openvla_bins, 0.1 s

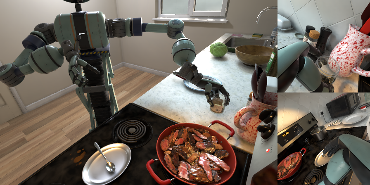R -210 -72 702, 84 54 1, -32 51 -80, 79, tips 15 0 125, 21 94 126, 4 94 125, -12 94 122. L 365 49 723, 12 92 -36, -99 10 -8, 52, tips 15 -12 124, 24 -78 125, 6 -80 125, -10 -43 56. Camera 518, -6 -85 -52

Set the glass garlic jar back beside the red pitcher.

128 128 128 128 128 128 211 128 128 128 128 128 128 128 128 128 128 128 128 132 134 125 128 123 125 98 128 128 128 128 128 128 128 128 128 128 128 128
